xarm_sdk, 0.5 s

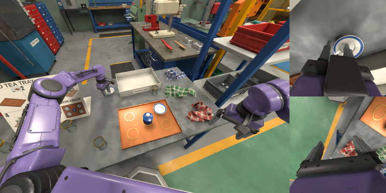R 361 -299 991, 0 0 -100, 45 89 0, 94. L 628 417 819, 0 0 -100, 98 -21 0, 43. Base. Head 10 48. Camera 128 13 1396, 66 11 -74, 17 -99 0
right.set_servo_cartesian([361.0, -299.1, 991.4, -179.9, -0.1, 153.2])
right.set_gripper_position(850)
left.set_servo_cartesian([627.9, 416.7, 818.5, -179.9, -0.1, 77.7])
left.set_gripper_position(386)
base.move(0.0, 0.0, 0.0)
head.move(9.6, 47.9)

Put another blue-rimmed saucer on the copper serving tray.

right.set_servo_cartesian([360.9, -299.2, 991.5, -179.9, -0.1, 153.2])
left.set_servo_cartesian([628.3, 416.8, 817.6, -180.0, -0.1, 77.7])
left.set_gripper_position(366)
